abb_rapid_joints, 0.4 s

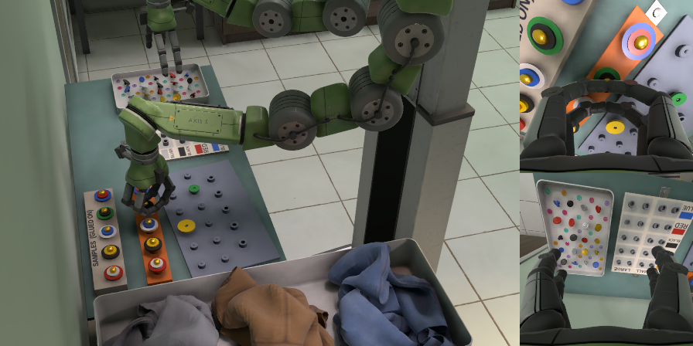R joints 35 -28 96 46 117 151 -8, 393 -419 165, 0 0 -100, 0 100 0, 126, tips 18 -74 147, 18 74 147, -18 74 147, -18 -74 147. L joints -23 16 42 38 39 -117 90, 559 -12 34, 2 -1 -100, -89 -46 -1, 0, tips 18 6 126, 18 -5 126, -18 -6 130, -18 6 130. Torso joints 717. Base. Camera 803 1208 1174, -30 -70 -65, -92 38 0
T_ROB_R: MoveAbsJ [35.1,-28.4,96.3,46.1,117.2,151.2,-7.9], vmax, fine, tool0;
T_ROB_R: g_MoveTo 126.1;
T_ROB_R: Set_thumb [18.4,-73.9,146.7];
T_ROB_R: Set_index [18.4,73.7,146.7];
T_ROB_R: Set_middle [-18.4,73.7,146.7];
T_ROB_R: Set_ring [-18.4,-73.7,146.7];
T_ROB_L: MoveAbsJ [-23.5,16.4,42.2,38.1,39.5,-117.2,90.1], vmax, fine, tool0;
T_ROB_L: g_MoveTo 0.0;
T_ROB_L: Set_thumb [18.3,5.9,126.2];
T_ROB_L: Set_index [18.4,-5.5,126.2];
T_ROB_L: Set_middle [-18.4,-6.0,129.8];
T_ROB_L: Set_ring [-18.4,5.8,130.0];
Set_torso [716.7];
Set_base [0.0,0.0,0.0];

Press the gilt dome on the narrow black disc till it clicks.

T_ROB_R: MoveAbsJ [34.9,-27.5,96.0,45.4,117.0,151.3,-7.8], vmax, fine, tool0;
T_ROB_R: Set_ring [-18.4,-73.6,146.7];
T_ROB_L: MoveAbsJ [-23.3,17.5,39.3,37.0,37.9,-114.6,88.5], vmax, fine, tool0;
T_ROB_L: g_MoveTo 0.4;
T_ROB_L: Set_thumb [18.3,-6.0,121.5];
T_ROB_L: Set_index [18.4,13.7,116.5];
T_ROB_L: Set_middle [-18.4,14.5,114.8];
T_ROB_L: Set_ring [-18.4,-15.0,115.1];
Set_torso [715.4];
Set_base [0.1,0.0,0.0];
